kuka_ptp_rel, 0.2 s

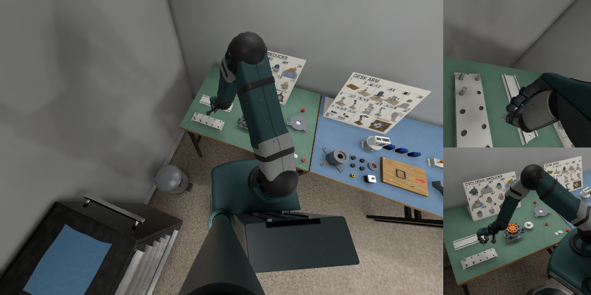R joints -17 51 113 -21 0, 568 176 129, 0 1 -100, 96 29 1, 0, tips 15 39 124, 24 54 125, 6 55 125. Torso joints 801. Base. Camera -4 170 926, 36 -2 -93, -7 -100 0

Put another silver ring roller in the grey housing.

PTP_REL {A1 4.05, A2 -4.36, A3 5.85, A4 -1.30, A5 -0.28}
